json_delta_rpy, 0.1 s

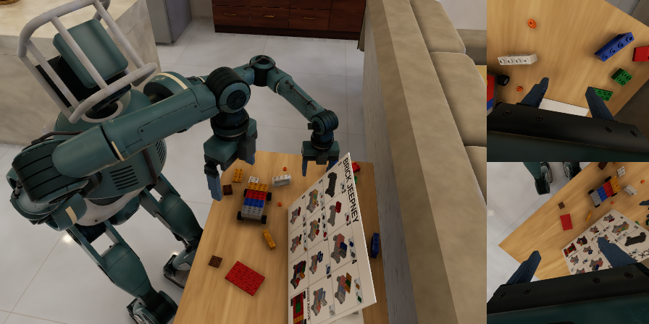R 416 15 402, 0 0 -100, 0 100 0, 110. L 454 414 82, 0 0 -100, 84 54 0, 72. Base. Camera 723 -373 929, -42 58 -70, 83 56 -3

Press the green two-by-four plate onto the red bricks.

{"left": {"position": {"x": 17.9, "y": 5.3, "z": -5.4}, "rotation": {"roll": 0.0, "pitch": 0.1, "yaw": -0.2}}}
